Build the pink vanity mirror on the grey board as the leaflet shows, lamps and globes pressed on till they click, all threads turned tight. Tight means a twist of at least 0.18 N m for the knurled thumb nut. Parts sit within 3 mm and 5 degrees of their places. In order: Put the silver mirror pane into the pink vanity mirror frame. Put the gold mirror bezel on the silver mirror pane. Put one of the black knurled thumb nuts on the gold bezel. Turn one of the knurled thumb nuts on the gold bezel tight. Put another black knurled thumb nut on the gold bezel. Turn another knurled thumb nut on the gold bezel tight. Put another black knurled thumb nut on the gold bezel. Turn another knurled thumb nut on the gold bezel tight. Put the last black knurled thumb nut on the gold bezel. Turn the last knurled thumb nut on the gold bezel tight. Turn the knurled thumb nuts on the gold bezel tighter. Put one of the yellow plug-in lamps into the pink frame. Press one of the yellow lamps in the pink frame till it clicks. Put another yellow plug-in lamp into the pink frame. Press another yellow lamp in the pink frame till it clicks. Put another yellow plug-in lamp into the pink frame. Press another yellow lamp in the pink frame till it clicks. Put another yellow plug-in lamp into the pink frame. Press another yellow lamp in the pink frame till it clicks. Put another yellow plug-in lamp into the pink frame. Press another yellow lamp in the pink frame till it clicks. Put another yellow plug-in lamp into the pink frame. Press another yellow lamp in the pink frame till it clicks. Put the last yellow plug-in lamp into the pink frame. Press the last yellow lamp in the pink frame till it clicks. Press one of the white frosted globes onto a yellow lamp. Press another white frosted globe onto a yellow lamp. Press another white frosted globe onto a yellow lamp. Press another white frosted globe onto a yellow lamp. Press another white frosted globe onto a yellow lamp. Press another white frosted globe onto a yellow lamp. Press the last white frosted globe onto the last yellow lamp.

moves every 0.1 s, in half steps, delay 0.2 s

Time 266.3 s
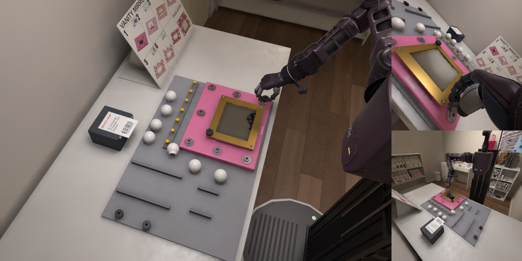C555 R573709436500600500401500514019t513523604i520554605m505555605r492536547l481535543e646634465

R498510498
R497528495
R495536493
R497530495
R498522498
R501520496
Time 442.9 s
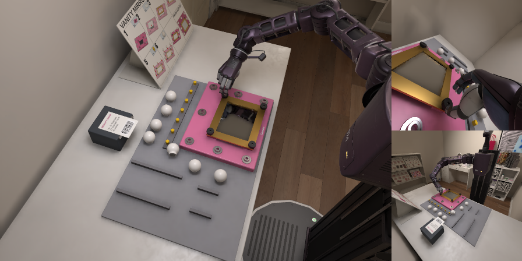C555 R539711448486597478447474419036t512515605i520564605m505563606r492534555l482533550e610642463

hold
R500500498t501502500m500499500
R500512498t501507499i500498500m500496499r500500499
R500524498t501501500i500500501m500499500r499500500
R500530498i500499500
R500526498
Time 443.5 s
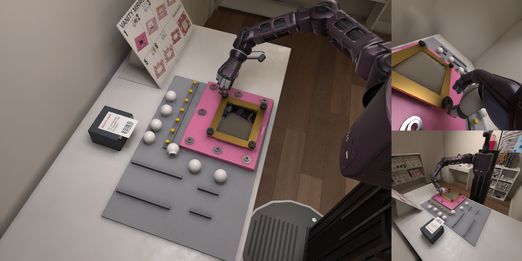C555 R538712448486597478447474419033t512517605i520563605m505562605r492534555l482533550e609643463

R500516498t500499500
Rr501500500
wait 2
R502498498t500504499i500499500m500498499
Rt501515497i499493499m500492498r500500499l501500499
Rt500505499i500498500m500497499r499500500l501500500
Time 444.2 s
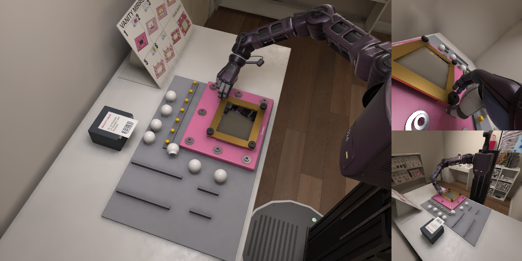C555 R538718448486597478447474419033t513517604i520562605m505562605r492534555l482533550e607646462

Rt501516496i499492499m500492498r500500498l501501499
Rt502526490i499488497m500487495r500500497l500500498
Rt503530486i498485495m499484493
R501498496500508500500t504531486i498485495m499483493r500500498l500500498
R501498496500522500500t503527488i498486496m499484494r500500498l501501498
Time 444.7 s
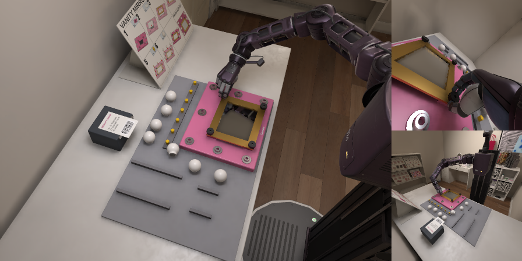C555 R538718449486597478447474419020t513524603i519557605m505558604r492534554l482533549e608646462

R501498496500530500500t504528487i499485495r500500498
R501498496500534502500t505530485m500483493r500500498l500501498
R501498496500536502500r500500498l500500498
R501498496500536500500m500482492r500500498l500500498
R499498496500534500500
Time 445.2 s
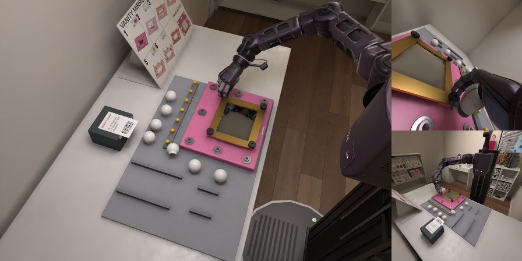C555 R539718448482597482433474431018t510526603i521555604m504557605r492534550l483534546e614645464

R498498498500534500500t511530485m500481491r500501499l500501499
R498498498500528502500
hold
Rt515531485i496488496r499501499l500501499
R498498500500502500500
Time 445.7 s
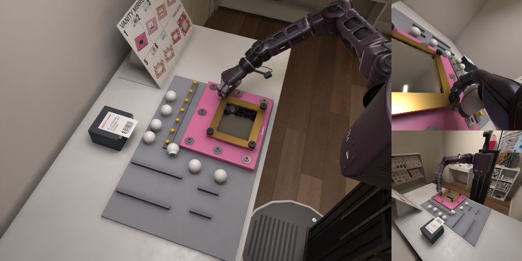C555 R539718448478597487416475452017t506526603i522553604m506558605r492534548l482534544e620643465

hold
Rt516531484r500501499
R498498500500510500500
R498500500500524500500
R498498500500526500500
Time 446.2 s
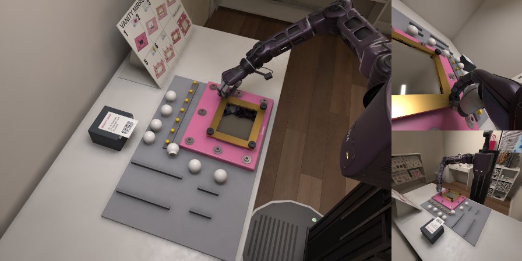C555 R539718448477597488415474455017t513526603i520553604m506558605r491535547l482535543e621642465

R498498502500516500500t508530485m498480490
Rt497524488m498483492
Rt494511495i499487495m499484493
Ri499486495m500486495
R502498498500500500500t496508496i499487495m500488496
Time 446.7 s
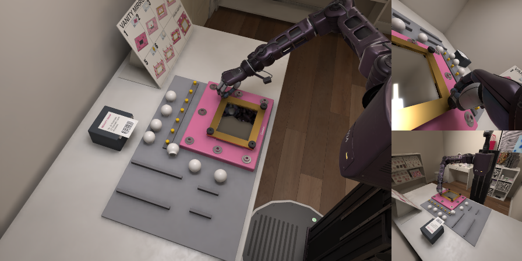C555 R537717447476597491409474467000t522546595i519551604m504551602r492536547l482535542e621641465

Rt496510495i498486495m499486495
Rt496509496i498487495m499488495l500500501
Rt497510495i498486495m500489495r500500501
Rt497510494m500489494
Rt498511492m499488493
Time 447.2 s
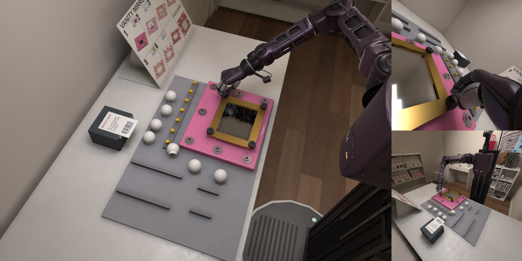C555 R537717448475596491409473468000t519546597i520550604m504547603r492536547l482535543e621641465

hold
Rt498511491r500500499
Rt497504496i497491497m500493496r500500501l501499500
Rt495486504i499503500m500505500r500499504l501498503
Rt494469507i501513502m500516502r500497505l501497504
Rt495469507i501516502m500517502r500499506l500499505
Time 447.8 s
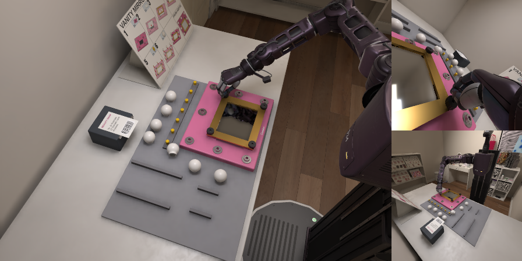C555 R537717448475596491409473468000t519547596i521550605m505547603r492536547l482535543e621641465

Rt496469506m500514502
Rt497469505i499505500m500506500l500500502
Rt497467504i499501499r500500502l500500501
Rt497466504l500500501
Rt497466503
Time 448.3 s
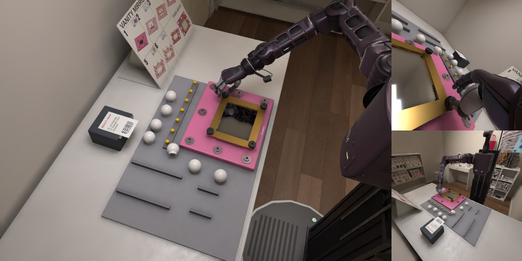C555 R537716448475596491409473468022t514531600i521565607m505565605r492534554l482533549e621640465

Rt498467503i500499499m500499500
Rt498465502
Rt498463501
Rt497460500
Rt497458499
hold
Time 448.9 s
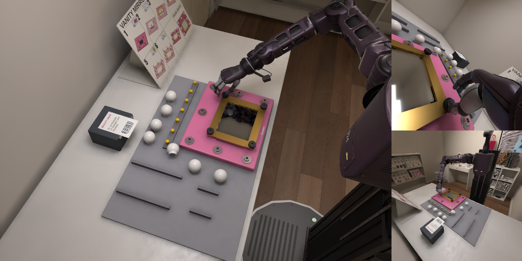C555 R536715447474596491409473468025t514527601i520564605m505564605r492534556l482533550e621640465

R518512503
R521504506t498462498
R520512504t498466498
R504522499t500497499
R499518496t500517502
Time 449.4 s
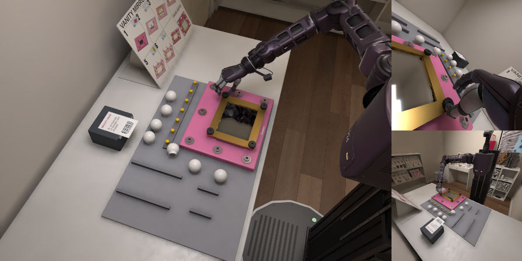C555 R538715448475597492409474468047t513504604i520564605m505564605r492534556l482533550e622639465

Rt500521502
Rt500515501
hold
Rt500502500i500498500m500498500
R500498498500488500500t500504500
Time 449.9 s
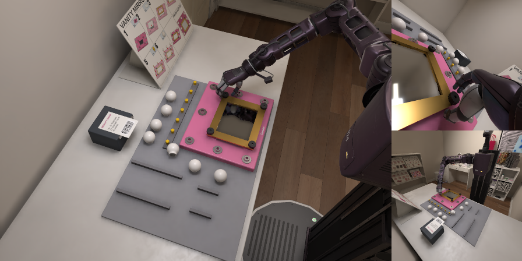C555 R539718448475597491409474467041t512511604i520564605m505564605r492534556l482533550e622641465

R500498498500472500500t501505499i500498500m500497499r500500499
R498498500500464500500t500502500m500499500
R498500500500462500500t501510499i500495500m500495499
R498500500500462500500t500500501i500500501m500501501
R500500500500462500500
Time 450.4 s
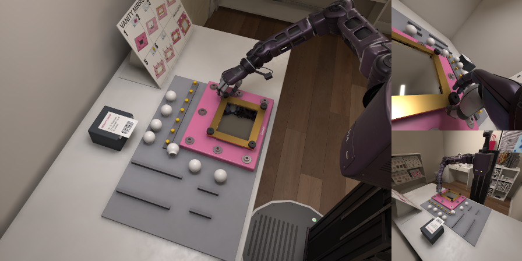C555 R539718448477597487416474453033t513517604i520562605m505562604r492534555l482533550e621643465

R500498500500464500500r500500501
R500498500500464500500t500498500i500501500
R498500498500462500500
R498500498500462498500
R498500498502464498500
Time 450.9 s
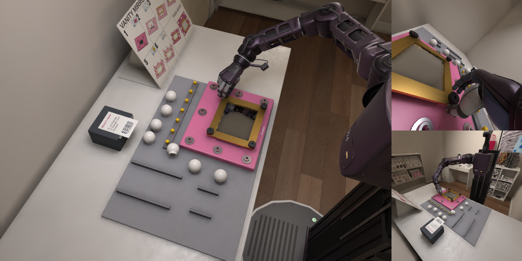C555 R539718449482596481434473430032t513517605i520562606m505562605r492534555l482533550e613646463

R498498500502464500500
R498498498500476500500
R498498498500490500500
hold
hold
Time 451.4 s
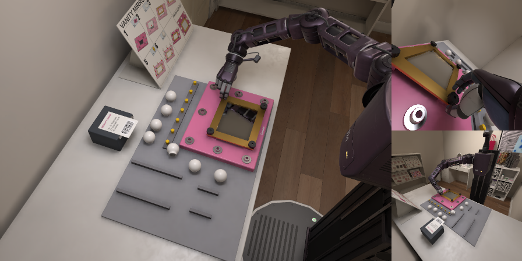C555 R539718449489596476462474411033t513517605i520562606m505562605r492534556l482533550e602648460

R502500498t500503500i500497500m500497500
R502502500t500508499i500495499m500496499r500500499
Rt500505500i500494500m500495500
Rt500504500i500494500m500495500
Rt500501500i500501500m500496500
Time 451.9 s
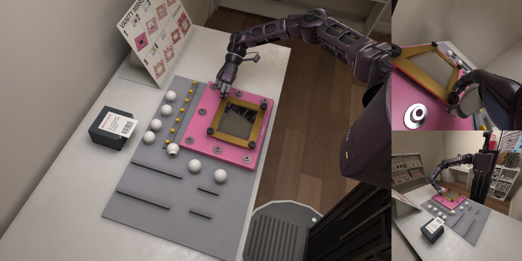C555 R539718449490597476462474411028t513519604i520560605m505560605r492534556l482533550e602649460

Rt500503499i500497499m500498499
Rt501517495i499491497m500493497r500500499l501500499
Rt503528488i498484495m500487494r500500497l501500498
Rt503524491i498487496m500488495
R500498498500502500500t503523491i498487496m500487495l500500498
R501498496500514500500t502523491i498486496r500500498l500500498
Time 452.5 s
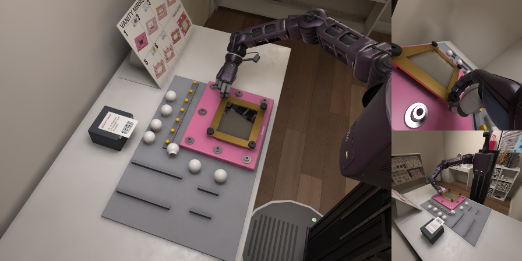C555 R539718449490597476462474411019t513524604i520556605m505557605r492534554l482533549e602649460

R501498496500526500500r500500498
R503498496500534500500r500500498l500500498
R503498496500534500500t503522492i497488496r500500498
R501498496500534500500
R500498498500534502500t506524491m498485494r500501498l500501498
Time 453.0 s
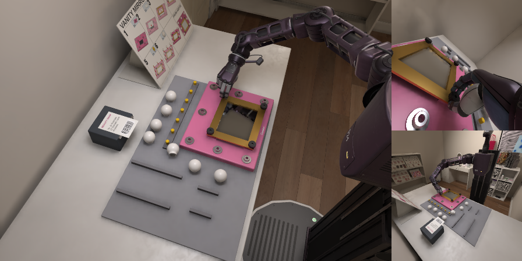C555 R539718449486597478448474418018t511525604i521554605m506557605r492534551l482533546e608647462

R500498498500534502500t508528488i497487495m498484493
R500498498500532500500t510531485i497485494m498482491
R500498500500522500500t511532484i497484494r500501499l500501499
Rm500482491
R498498500t513531485
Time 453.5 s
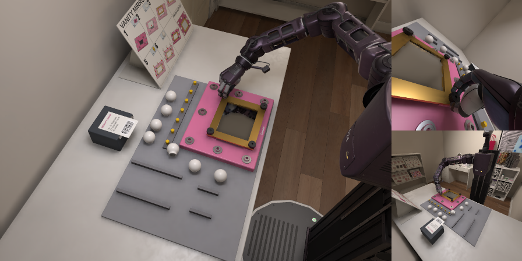C555 R539718448481597483426474437017t508525603i520553605m505557605r492535548l482534544e617645464

hold
R498498500500504500500r499501499
R500498498500516500500
R500498498500528502500t514532484
R500498498500522502500
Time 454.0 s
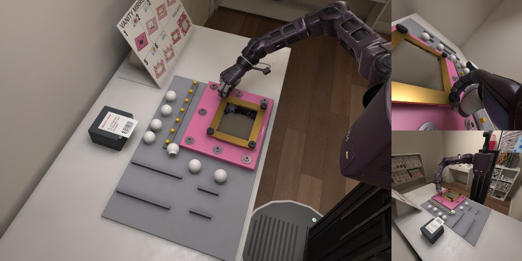C555 R539718448480597484424474441017t508526603i521553605m506557605r492535547l482535543e618645464

hold
Rt516532484m498481491
hold
R500498500500504500500t517532483i496484493
R500498500500516500500
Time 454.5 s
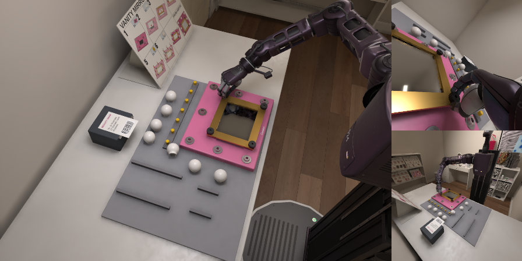C555 R539718448477597487417474451017t507526603i521553605m506557605r491536547l482535543e621644465

R500498498500528500500t518532483m499481490
R500498500498524500500
hold
R500498500
hold
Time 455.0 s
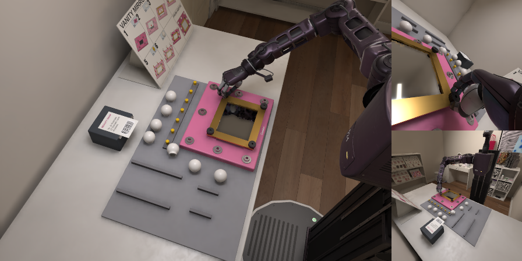C555 R539718448476597490411474462017t508526603i521553605m506557605r491536547l482535543e622642465

R500498500500504500500
R498498500500512500500
R498498500500522500500
R500498500500518502500
R500498500
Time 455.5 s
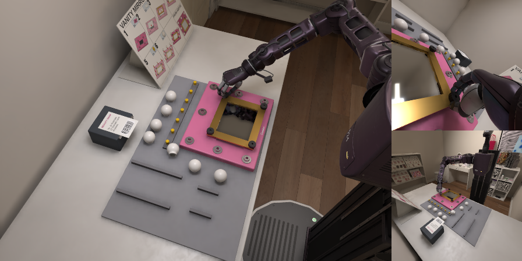C555 R539718448476597491409474468017t509526603i521554605m506557605r491536547l482535543e622642465

hold
Rt518532483i496482493m498479490
R500498500500500500500t514525489i497486495m498484493
R498498500500490500500t506509498i498495499m499494498
R498498500500478500500t500499500i500501500m501501500
R498498500500472500500t500497500i500504500m501503500
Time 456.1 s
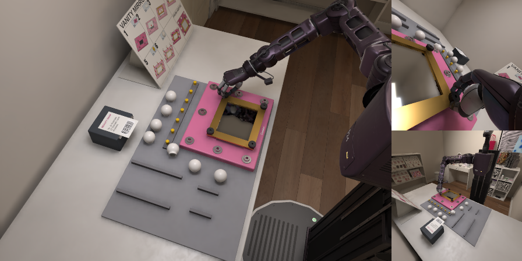C555 R539718448475597492408474471017t508526603i522553605m505557605r491536547l482535543e623641465

R498498502500470500500t500496500i500505500m501505500
R500498500500468500500t503491501i499508500m500507500r500499504l501498502
R500496498500468500500t504492501i498507500m499503500r500499503l500499502
R503478496500478500500t504495501i498503500m499500500r500498506l500498505
R507462495500486500500t502498500i499502500m499499500r500500503l500499504
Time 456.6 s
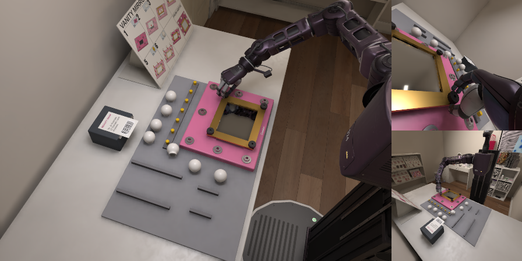C555 R539718449478597486419474448031t509519604i521561605m506564605r491535549l482534544e621644465

R518468491502478498500r500500503l500500502
R527484487502468498500r500500502l501500501
R531494487502462498500l501500501
R533498488504460499500
R533498486504462499500r500500501l500500502
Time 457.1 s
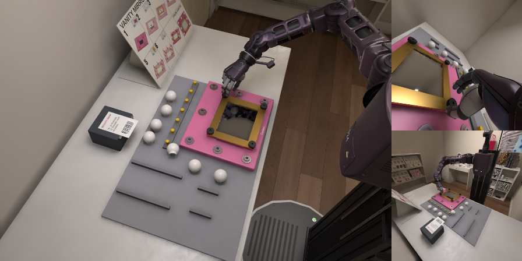C555 R543712447482597483433475430036t512515604i520564605m505563605r491534554l482533548e621642465

R533498486504462499500
R531498485502460498500
R531498485502460498500
R531498485504462499500e488492500
R533500486504462499500
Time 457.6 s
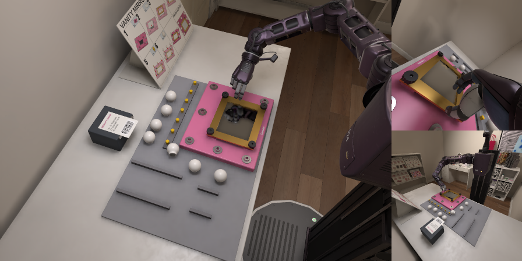C555 R552712444489598481462478410036t512515604i520564605m505563605r491534555l482533550e619641465

R533498486504460499500
R533498486505460497500
R532498483505462497500
R532498483502462498500
R531498485502460498500
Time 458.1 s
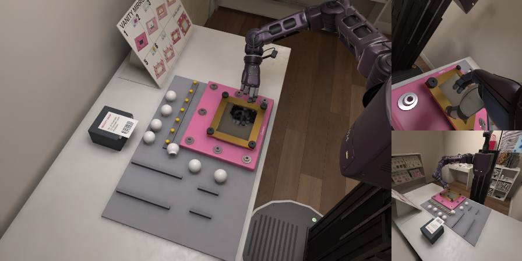C555 R561712441497598482496482402036t512515604i520564605m505563605r491534555l482533550e617640465

R531498485504460499500
R531500485504462499500
R531500485502464498500
R527498489502470498500e488490500
R518498489502478498500e486482499
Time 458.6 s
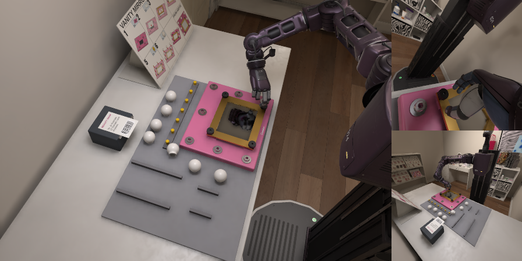C555 R570712437503599485531485406036t512515604i520564605m505563605r491534555l482533550e615640465

R509498494502488498500e494492499
Re496498499
hold
hold
R500512498t501501500m500499500
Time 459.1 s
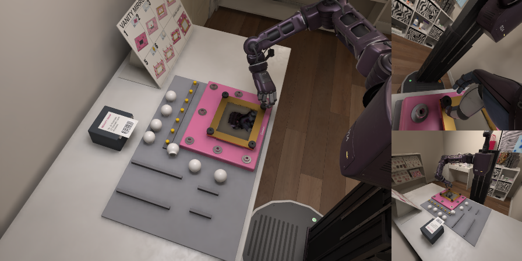C555 R573711436506599487543486411036t512515604i520564605m505563605r491534555l482533550e613637464

R500524498t501508499i500497500m500496499l500500499
R500530498t501501500i500499500m500499500l501500500
R500526498t501509499i499495500m500495499l501500499
R502516498t500497500i500499500m500501500l501500500
Ri500501500
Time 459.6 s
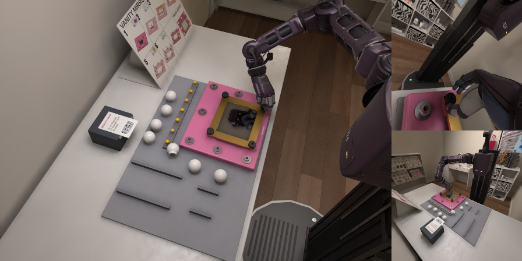C555 R573716436506599487543486411030t513519604i520562605m505561605r491534555l482533550e611639464

R500500498t499495501i500502500
Ri500501500
hold
Rt501510498i500495499m500496499
Rt500503500i500497500m500498500
Rt501514497i500494499m500494499l500500499
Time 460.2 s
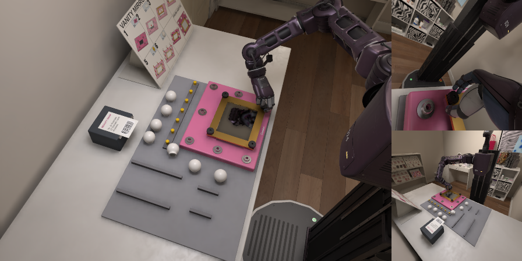C555 R573718436506599487543486411033t512516605i520562605m505562605r491534555l483533550e611640464

Rt500501501i500498501m500497501l500500501
Rt500499501i500496501m500496501
Rt500502500i500499500m500499500
R500500498t501518494i499492497m500493497r500500499l500500498
Rt503530487i498486495m500487494r500500497
Rt504532484i498484494m499485493l501500498
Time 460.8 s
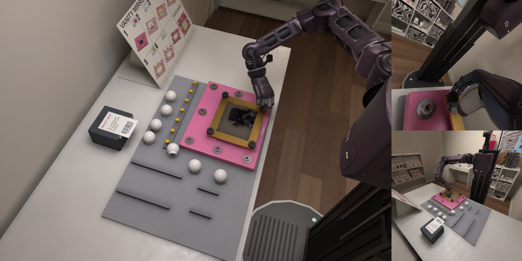C555 R573718436506599487543486411022t513522604i520557606m505556605r491534555l482533550e611640464

R500498498500502500500t504532485i498482494m499483493l501500498
R501498496500514500500m499483492r500500498
R501498496500528500500r500500498l500500498
R502498498500534500500m500484493r500500498l500500498
R500500498500534500500
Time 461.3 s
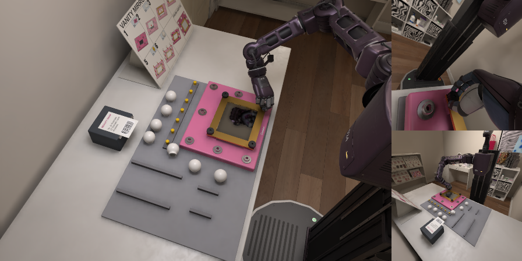C555 R573718436506599487537486408017t512526604i521555605m504555605r492534552l483533547e612640464

R500500498500534500500t508532484r500500498l500501498
R500498498500536502500
R500498498500536500500
R499498496500532500500t512531485m501483492r500501498l500501499
R501498496500520500500
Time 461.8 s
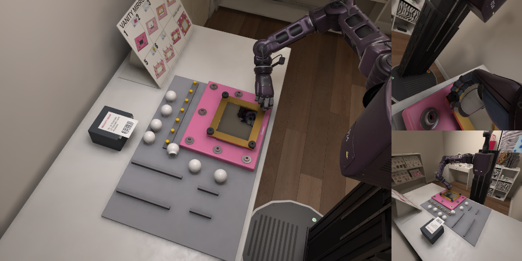C555 R573718436501599486507486401016t507526603i522554605m504555605r492534549l482534544e621640465

hold
R500500498500502500500t514532484m498484492r500501499l500501499
hold
R502498498500504500500t514532483i495483493
R502498498500516500500
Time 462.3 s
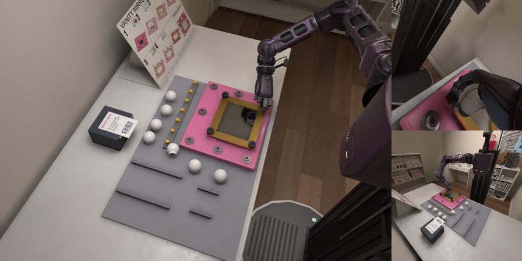C555 R573718436499599486495486401015t507526603i522554605m506554605r492535547l482535543e625639465

R503498496500528500500t515532483
R503498496500522500500
Rt518532483
hold
hold
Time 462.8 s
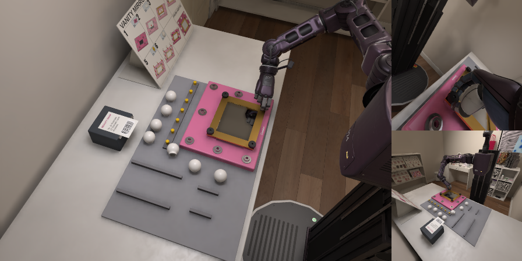C555 R573718436497599486482486403016t506527603i520555605m505554605r492536547l481535543e629639466

R502498498500514500500t520533482
R502498498500524500500
R502498498500520500500
Ri498480492m500488494
Rt516531483m500492496
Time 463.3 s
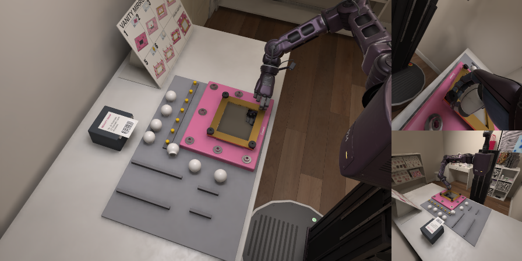C555 R573718436496599487474486404014t508527603i519556605m505552604r492536547l481535543e631639465

hold
R503498496500500500500
Ri497478491
hold
Ri496476490m500498500
Rt512526487i494479491m500499500
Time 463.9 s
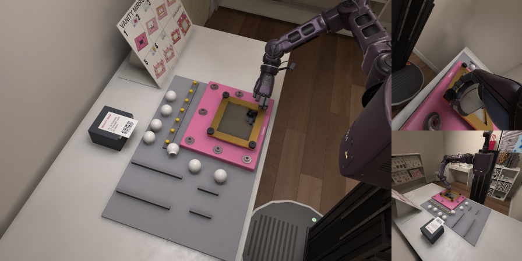C555 R572718437495599487471486405010t512529603i521557605m505545601r492536547l481535543e631639465

Rt506512496i496490497m500501500
Rt499499500i498501500m500502500
Rt500497500i501502500m500504500
Rt501496500i500504500m500506501
Rt502487500i499511500m500517503r500500502l501498502
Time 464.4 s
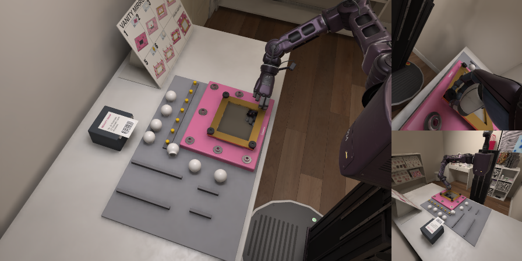C555 R572718437495599487471486405011t511528603i522558605m504545601r492536547l481535543e631639465

Rt502486501i498509500m501521505r500499503l500499502
Rt501490501i498503500m501523504r500499506l500498505
Rt500497501i498498500m501509502r500499505l500499503
Ri499497500m500500501
Rm500496500l501500501
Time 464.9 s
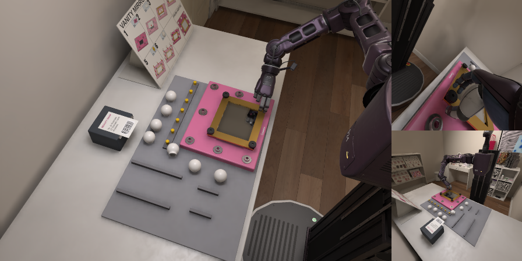C555 R573718436496599487471486405040t512514604i521568605m505565605r492535550l482534545e632639465

Rr500500502l500500501
hold
Rl500500501
Rl501500502
R500498498
R505488497
R509478494
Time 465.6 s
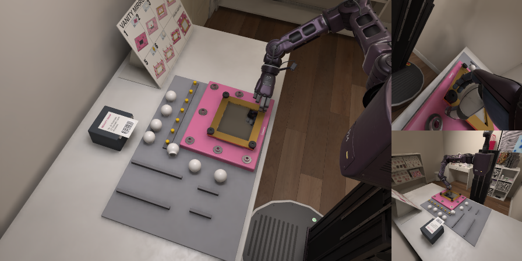C555 R573718436496599487471486405039t512514605i520565605m505565605r492534555l482533549e632639465

R509490494
R507512497
R502518498
hold
R498502498
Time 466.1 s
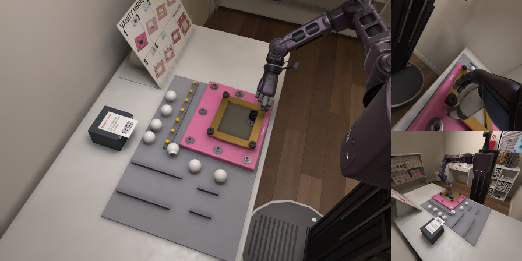C555 R575717436496599487471486405039t512514605i520565605m505565605r492534555l482533550e634638465

hold
Rt500503500i500497500m500497500
R500498500500490500500t501508499i499496500
R498498500500476500500t500502500i500498500m500498500
R496500499500468500500
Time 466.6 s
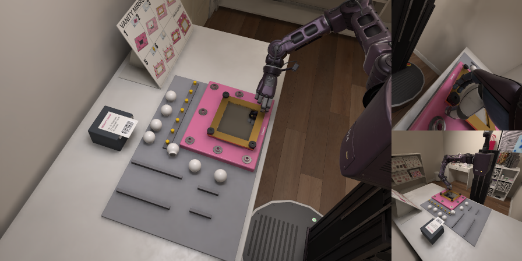C555 R575718436496599487472486405036t512515605i520564605m505564605r492534555l482533550e633639465

R498500498500466498500
R498500498500466498500
R498498498500466500500
R498498498500466500500
R498500498500466500500
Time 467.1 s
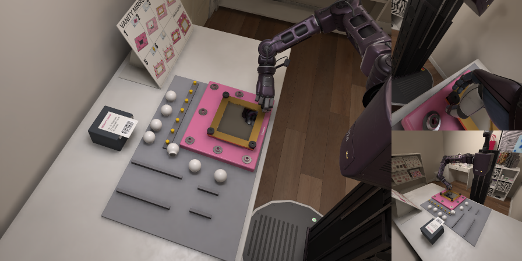C555 R574718436500599486500486401033t513517605i520562605m505563605r492534555l482533550e625640465

R498500498502466500500
R498500498502468500500
R500498498500468500500
R500498498500468500500
R498500498500478498500
